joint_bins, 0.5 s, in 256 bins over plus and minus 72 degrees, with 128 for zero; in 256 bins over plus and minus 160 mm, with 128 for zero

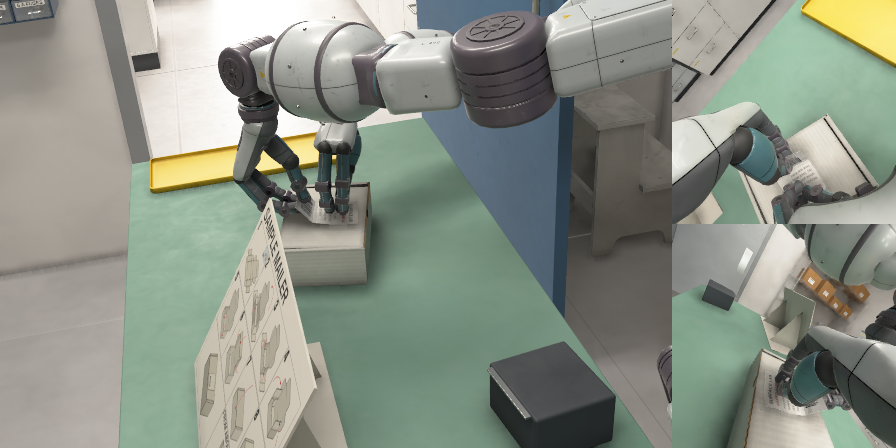R joints 41 33 -32 88 89 -63 -55, 696 -96 952, 11 36 -93, 26 89 38, 0, tips 21 51 152, 30 66 154, 6 63 154. L joints 85 3 -89 48 80 -82 40, 767 -104 964, -59 7 -81, -80 8 59, 0, tips 22 -48 152, 30 -65 154, 6 -63 153. Torso joints 565. Base. Camera 685 1227 1675, 1 -87 -50, -99 4 -9

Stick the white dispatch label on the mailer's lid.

128 127 128 127 128 128 127 0 129 135 126 128 123 126 128 126 127 128 128 128 128 128 128 128 0 128 128 128 128 128 128 128 128 128 128 128 128 128
